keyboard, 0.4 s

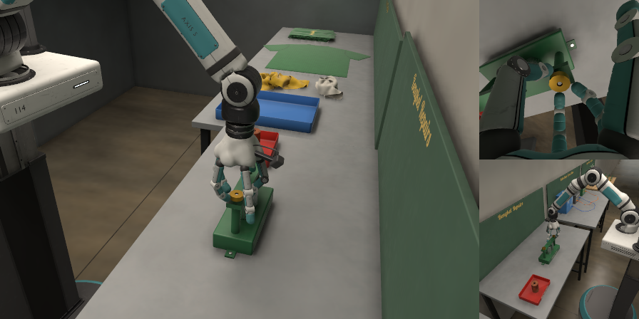R 11 516 745, -1 100 0, -100 -1 4, 38, tips 0 -27 146, 99 -32 140, 16 22 146, -15 23 146, -100 -33 139. Base. Camera 676, 2 50 87, 100 -3 0

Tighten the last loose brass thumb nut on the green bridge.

> a14 r62 w4 q7 z32 thumb 0 -14 1 index 8 -3 -7 middle 8 12 0 ring -8 11 0 little -8 -2 -7
